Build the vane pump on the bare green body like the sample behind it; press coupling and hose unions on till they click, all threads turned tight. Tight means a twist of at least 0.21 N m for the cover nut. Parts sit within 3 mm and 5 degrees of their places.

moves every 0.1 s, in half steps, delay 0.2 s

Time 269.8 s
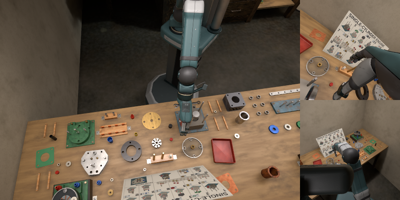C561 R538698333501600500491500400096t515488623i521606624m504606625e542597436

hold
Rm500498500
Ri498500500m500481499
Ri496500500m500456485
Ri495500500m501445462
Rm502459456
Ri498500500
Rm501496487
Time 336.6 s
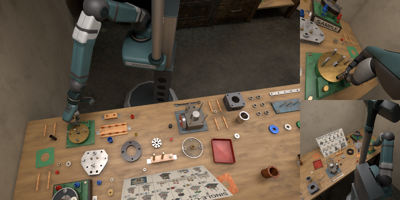C561 R395730347496600495440493421001t515534624i516556625m507544563e445611420

R500502500501502498500
R498504499504502495500
R498506499505502493500
R498506499504504495500
R498504499502502496500
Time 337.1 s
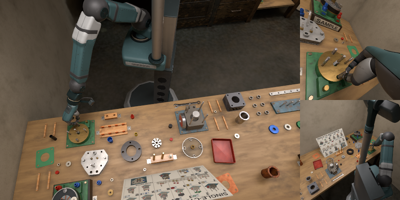C561 R395731347499600497439497421001t515534624i516556625m507544563e445612420

R500504500
hold
R502502501
R502502501
R499504502
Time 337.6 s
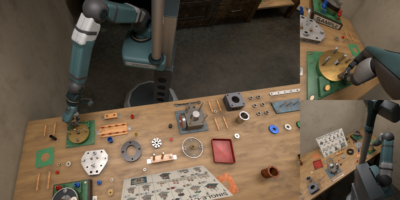C561 R395732347500600498438498422001t515534624i516556625m507544563e444613419

R497504501
R496502500
R498502499
R501502498
R503504497
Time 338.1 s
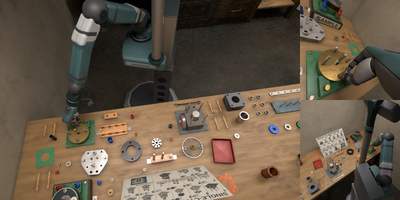C561 R394733347500600498438498422001t515534624i516556625m507544563e444614419

R504506500
hold
R500506504
R498508504
R499508502
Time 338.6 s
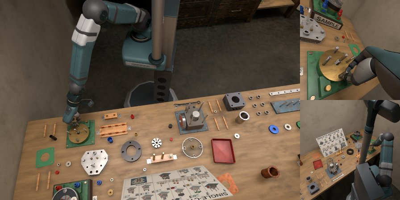C561 R395733347500600497438498422001t515534624i516556625m507544563e444614419

hold
R500506500
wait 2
R500498500
R500492500
R500486500
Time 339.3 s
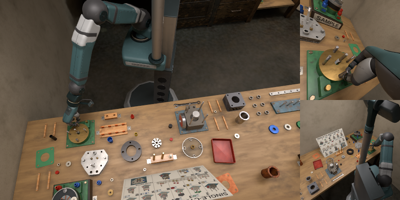C561 R395734347500600497438498422001t515534624i516556625m507544563e444614418

R502484501
R501490503
hold
hold
R500498500
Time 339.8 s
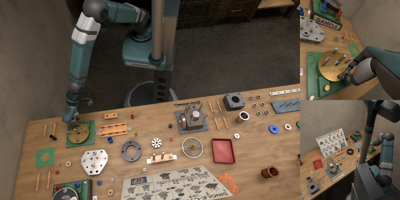C561 R395731347500600498438498422001t515534624i516556625m507544563e445612419

hold
hold
R500502500
R502506501
hold
R500504500
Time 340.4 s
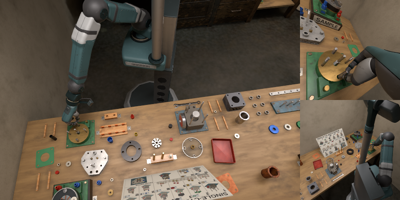C561 R395731347500600498438498422001t515534624i516556625m507544563e445612419

R503502499
R503502499
R501502503
R498504504
R497504503
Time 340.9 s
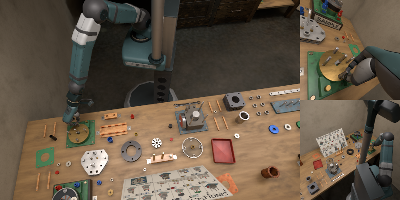C561 R395732347500600497438498422001t515534624i516556625m507544563e444613419

R496502498t502508498i501494498m500501499
R499502497
R501504498
R503504499
hold
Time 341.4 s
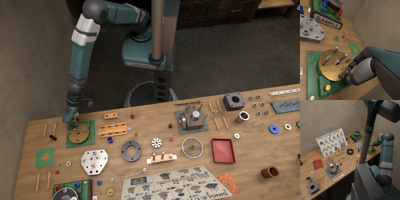C561 R395733347500600498438498422001t516534624i516557625m507545563e444614419

R504504502
R501504503
R499506502
hold
R499506502
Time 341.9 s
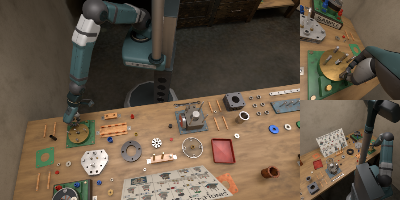C561 R395734347500600497438498422001t516535624i516557625m507545562e444614418

hold
hold
R500498500
R500490500
R500486500
R499482502
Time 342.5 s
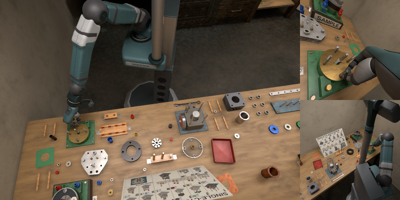C561 R395734347500600497438498422001t516535624i516557625m507545562e444614418

hold
R500496500
hold
hold
R500504500
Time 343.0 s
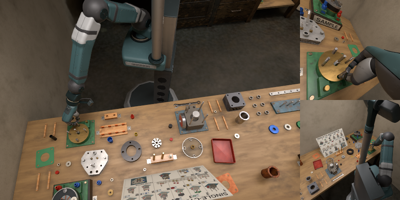C561 R395731347500600498438498422001t516535624i516557625m507545562e445612419

R500508500
R499508502
R501504503
R502502501
R504502502t500507498
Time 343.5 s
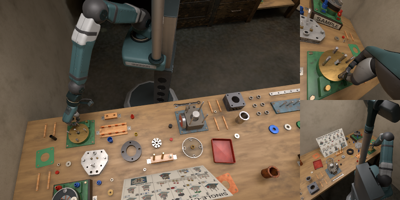C561 R395732347500600498438498422001t516535624i516557625m507545562e444613419

R501504503
R498504504
hold
R497502501
R500504500
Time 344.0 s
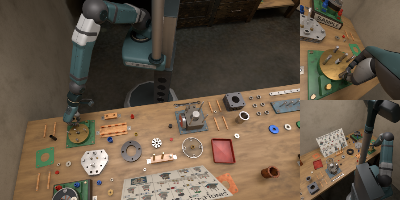C561 R395733348500600497438498422001t516535624i516557625m507545562e444613419

R501504498
R503504499
R504506500
R504506502
R503506503
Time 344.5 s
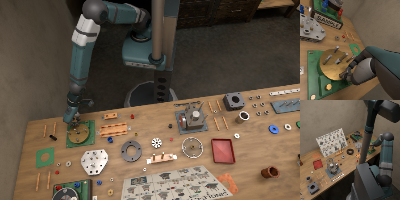C561 R395734347500600497438498422001t516535624i516557625m507545562e444614418

R501508503
R499508502
hold
hold
hold
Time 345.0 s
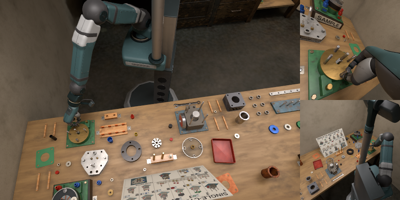C561 R395734348500600497438498422001t516535624i516557625m507545562e444614418

R499502502t500505498i501494498
Rt500502499i500498499
Rt500499500i500501500
Rt500497500i500503500
Rt500495500i499505500
Rt500493501i499508500m500499505
Rt500496501i499506500m500499504
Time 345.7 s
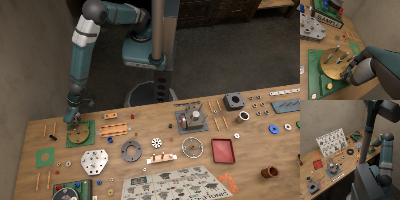C561 R395735348500600498438498422006t515532624i516560625m507545562e444614418

Ri500503500m500499508
R500496500m500500505
R500482500m500500503
R500468500m500500502
R502466501m499500502
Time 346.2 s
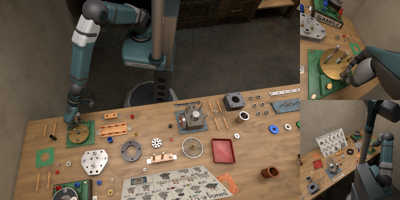C561 R395734348500600498438498422012t515528625i515566625m507544570e444614418

R502472501
R500484500m500500502
Rm500500502
Rm500500502
hold
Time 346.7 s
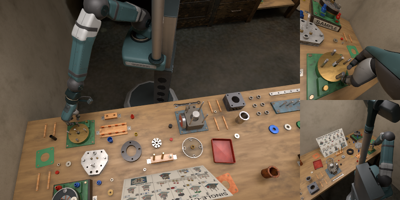C561 R395727348500600497438498422012t515528625i515566625m506543573e446610421

R498500499
R493502490499498502500
R486506483498498504500
R485506480498498504500
R486506483498498504500
R491510490498498504500
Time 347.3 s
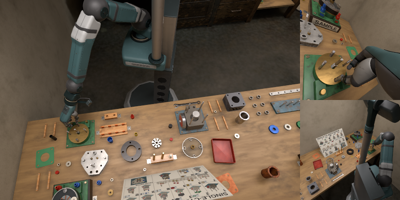C561 R393728345498600497439496421012t515528625i515566625m506543574e445612419

R497516497
R501520503
R505522504
R505522504t500498500
R504516502
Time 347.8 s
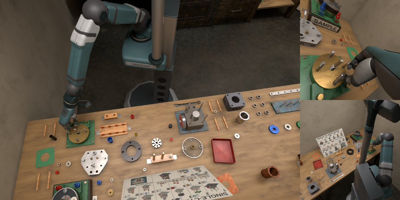C561 R392731344497600496440495420010t515529624i515566625m506543574e444614418

R502516501
R500516500
hold
hold
hold
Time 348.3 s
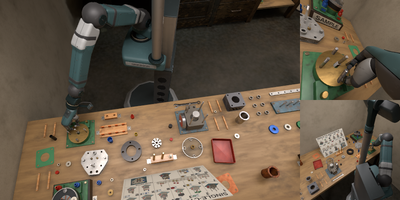C561 R392736344497600496440495420013t515527624i515566625m506543574e443617417

R498486499t501502500
R500470500
R504464506t501502500
R508470512
R512480516t500499500
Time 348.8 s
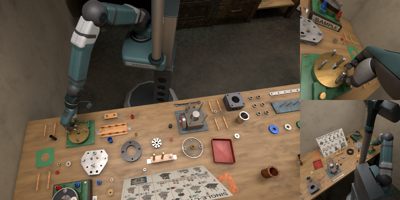C561 R392732344497600496440495420011t515528624i515566625m506543574e443615418

R515492520t500499500
R511500514
R504500506
hold
hold
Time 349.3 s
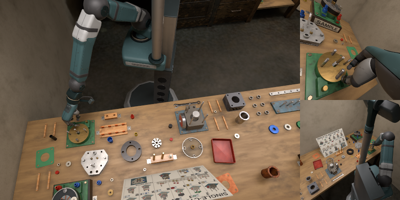C561 R395728348497600496440495420012t515528624i515566625m506543574e446610421

R500520509499500502500t500498500i500501500
R500538515497502503500
R500540511
R500532504
R500518500
hold
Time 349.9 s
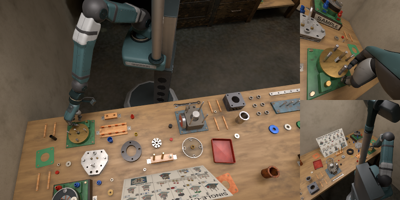C561 R395735350496600494439493421014t515526624i515567625m506543574e443614419

hold
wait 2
Rt500506500i500495500
hold
Ri500495500
Rt500505500i500499500
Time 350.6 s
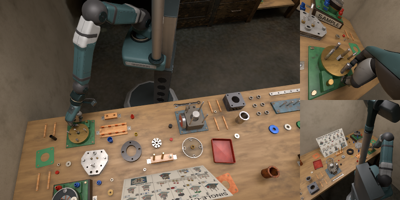C561 R395737350496600494439493421013t515527624i516566626m506543574e443615418

Rt500504500
Rt500504500
Rt500505500
Rt500505500
Rt500505500
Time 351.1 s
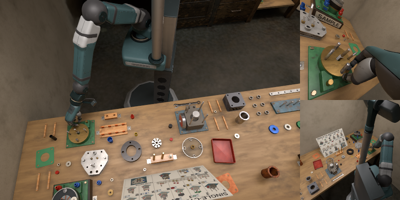C561 R395737350496600494439493421004t515535625i515564626m506543574e443615418

Rt500505500
Rt500501499i500496499
Rt500504498i501492498m500500498
Rt500507497i501488497m500500497
Rm500500497
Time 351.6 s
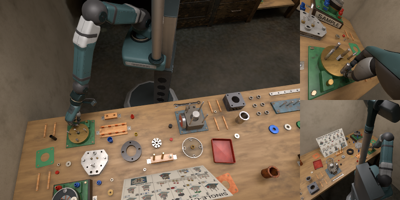C561 R395737350496600494439493421000t516542624i515563626m506543574e443615418

Ri501494498m500500497
R502500501t500499500i500499500m500500497
Ri500501500m500500497
Rt500499501i500499501m500500505
Ri500498501
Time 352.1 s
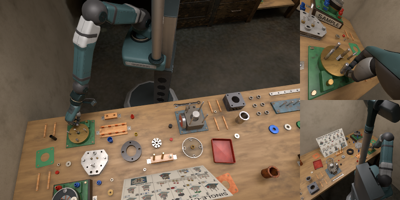C561 R395737350496600494439493421000t515544623i516557625m506544569e443615418

Rt500500501
Ri501495500m500500501
R500500496i500497499
R500500491t500505498i501493497m500500498
R500500489500498500500t501510497i502490496m500500497
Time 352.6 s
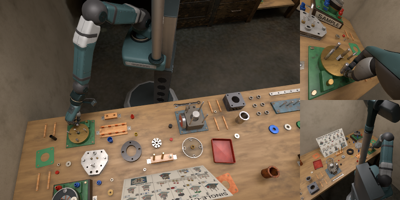C561 R395737350496600494439493421000t515542624i516555626m506543574e443615418

R503500488t501505499i501496499m500500497
Rt500504499m500500497
Rt501508498i501492498m500500497
Rt502509497i502490497m500500497
R503500497m500500497
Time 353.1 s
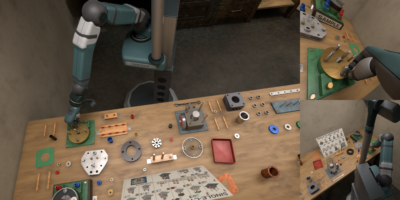C561 R395737348496600494440493421000t514543624i516555626m506544570e443615418

Rm500500497
R503502497m500500497
R500500500m500500497
hold
R503500499m500501498
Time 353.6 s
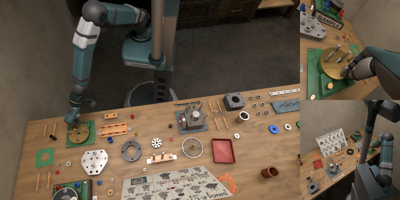C561 R395736348496600494440493421000t514544624i517554626m506544565e443615418

hold
Rm500501499
Rt502504498i500494497m500500501
Rt502495500i499503499m500499505
Rt502487500i499510500m500498508
Rt502485500i499512500m500499506
Rt502486500i499510500
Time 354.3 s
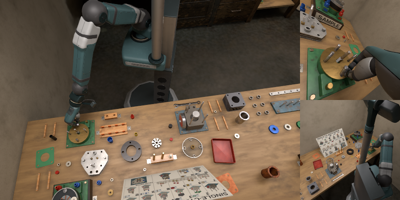C561 R395736348496600494440493421000t513543624i516554625m506544565e443615418

Rt500494500i499504500m500500502
R499500502m500500502
R499498502t500501500m500500502
R500490500m500500502
R501478498
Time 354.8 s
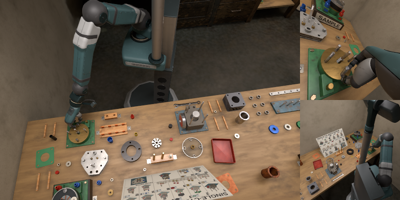C561 R395736348496600494440493421012t515527624i515566625m506543572e443615418

R503472499
R503474499m500501501
R502484501
hold
hold
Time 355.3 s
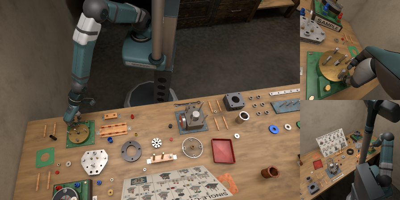C561 R395731347496600494440493420012t515528624i515566625m507543574e445612420

R502506495500498500500t500498500i500502500
R506514492
R505520493
R502520496
R500512500
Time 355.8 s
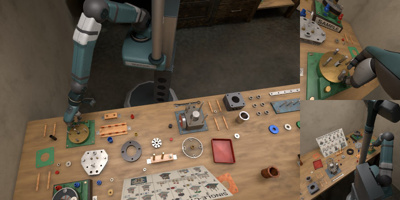C561 R396733346496600494440493420014t515527624i515567625m507544575e445613418

hold
hold
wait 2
Rt500504500i500495500
hold
Rt500504500i500495500
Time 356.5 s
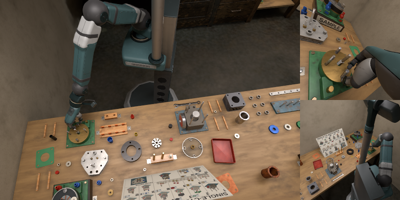C561 R396735346496600494440493420015t515526624i515567625m507544575e444614418

Rt500504500i501495500
Ri501495500
Rt500503500i501495500
Rt499503500i500495500
Rt499499500i500495500
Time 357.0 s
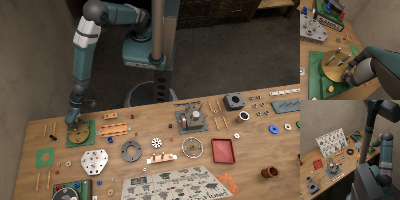C561 R396735346496600494440493420005t515532624i516559626m507544575e444614418

Rt500498500i501495500
Rt501504499i501496498m500500499
Rt501508498i501493497m500500497
Rt501510498i501492497
R499500502i501492497m500500497
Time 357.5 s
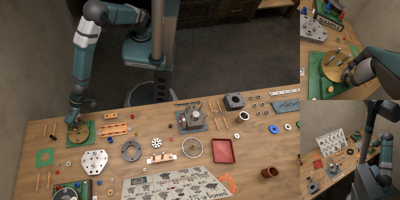C561 R396735346496600494440493420002t515532624i516555625m507544574e444615418

R496500505t500506499i501495498m500500497
R494500508500502500500t500503499i501497499m500500497
R493500510m500500497
R494500508500502500500
R498500505t500502500i500497499
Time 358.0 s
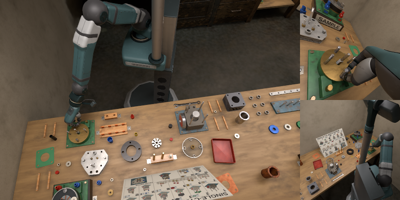C561 R395735347496600494440493420000t515534624i517555625m507544569e444614418

hold
Rt500502500i500497499
Rt500503499i500496499m500500499
Rt501504499i501496499m500500498
Rt501505498i501495498m500500497
